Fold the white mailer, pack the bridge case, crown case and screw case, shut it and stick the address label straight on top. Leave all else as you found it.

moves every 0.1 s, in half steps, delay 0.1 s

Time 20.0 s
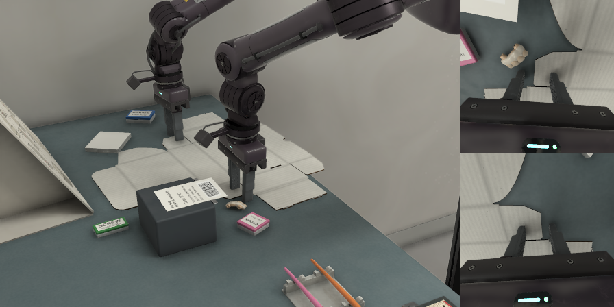C527 R463654577504600493452508587037e527552594 L501654508496600506451493587040e546547456

R525504487496502498497 L495502524507502502500
R534502499496506498500 L494500519507508502500
R542502516498514497500 L491500519507514502500
R548502532498522497500 L484500519505522504500
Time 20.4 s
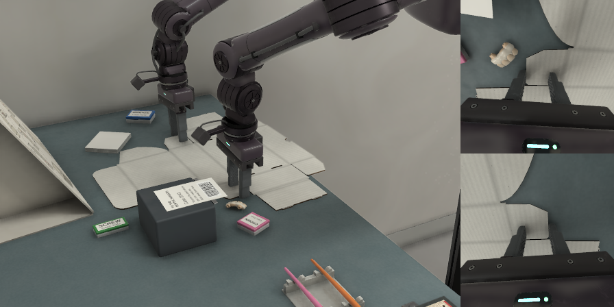C527 R467654577503600492456509590037e527549605 L500654510497600508456492589037e546547458

R547502533498524497500 L478500521505526504500
R538502524498520497500 L475500521504522502500
R527502513498514497500 L480500517504514502500
L487500512
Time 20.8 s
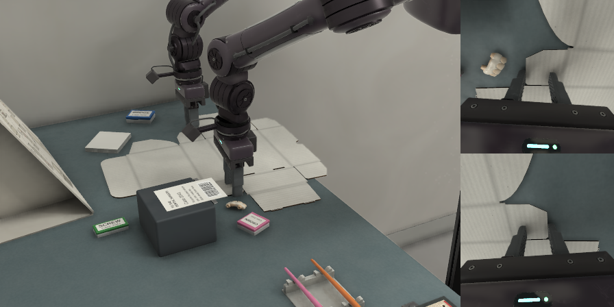C527 R473654583502600491470509595035e531548618 L497654512498600508469492595037e544546462

L493500510
L496500511505502504500
hold
hold
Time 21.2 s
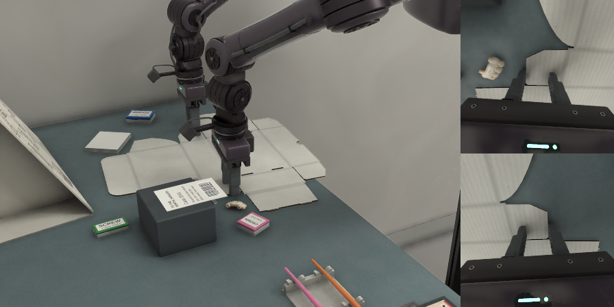C527 R474654584502600491471509595036e531548618 L496654512498600508470491595037e544546463

R500502500 L500496503
R491500504496498498500 L502490496504502502540
R490500503497498500500 L502474499504502502540
L504460509501500502540
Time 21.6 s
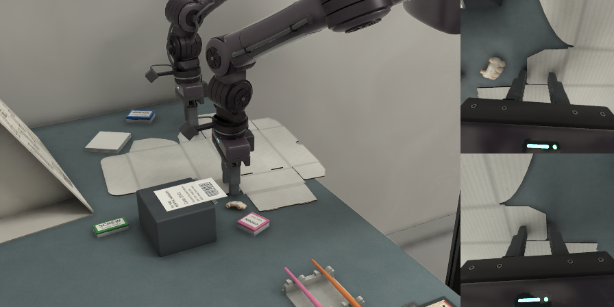C527 R472654584504599490470511595034e530549617 L496652512497599510471489595035e544545460

L532472546494498499540
L559494583489498496540
L568508596488500497540e483510577
L563514585489500496500
